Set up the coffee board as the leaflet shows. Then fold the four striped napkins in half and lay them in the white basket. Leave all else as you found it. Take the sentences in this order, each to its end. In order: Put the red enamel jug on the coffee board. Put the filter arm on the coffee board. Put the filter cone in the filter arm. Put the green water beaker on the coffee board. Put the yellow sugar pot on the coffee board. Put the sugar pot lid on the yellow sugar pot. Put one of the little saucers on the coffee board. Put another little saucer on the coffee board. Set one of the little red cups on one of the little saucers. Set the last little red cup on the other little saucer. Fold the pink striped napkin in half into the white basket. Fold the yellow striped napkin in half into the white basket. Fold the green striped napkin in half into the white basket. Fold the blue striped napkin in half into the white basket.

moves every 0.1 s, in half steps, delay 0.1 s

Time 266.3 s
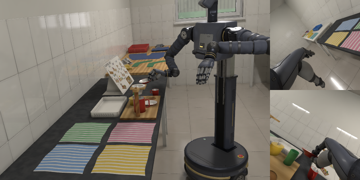C518 R516640745420558484442419496000t515534623i523546624m506548624r490543556l478542551e567614833 L583606592486597478551525582096t515512623i521396625m504394626r487394622l472396602e682567607

R530524449496488502500e509530468
R524530453498490502500
R518538457
R514544463500496498500
R511548469
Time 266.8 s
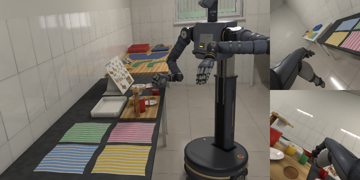C518 R523648732421557476443418493000t515534623i523546624m506547623r490543556l478542551e570623824 L583606592486597478551526582096t515512623i521396625m504394626r487394622l472396602e682567607

R507548474500498500500
R503544480
R503536484
R504526490
R502514494
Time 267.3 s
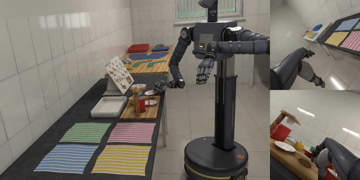C518 R525660724422557474443418492000t515534623i523546624m506547623r490543556l478542551e574629816 L583606592486597478551525582096t515512623i521396625m504394626r487394622l472396602e682567607

R500506498
hold
R500500500
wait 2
R500502500t504526490
R500506500
